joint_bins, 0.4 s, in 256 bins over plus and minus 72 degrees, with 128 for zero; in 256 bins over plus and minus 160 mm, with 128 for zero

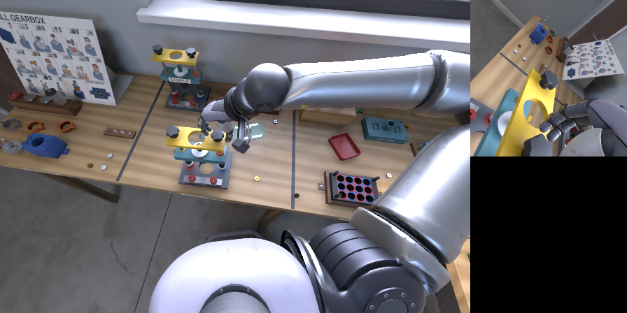R joints 127 49 68 132 96 46 -153, 373 11 232, 0 0 -100, 54 84 0, 43, tips 13 11 104, 20 67 105, 5 67 105, -8 34 55. Torso joints 812. Base. Head -6 63. Camera 113 -8 614, 45 -4 -89, -10 -99 0

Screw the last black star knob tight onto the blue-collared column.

128 128 128 128 128 128 128 60 128 137 128 128 118 128 128 118 128 128 128 128 128 128 128 128 128 128
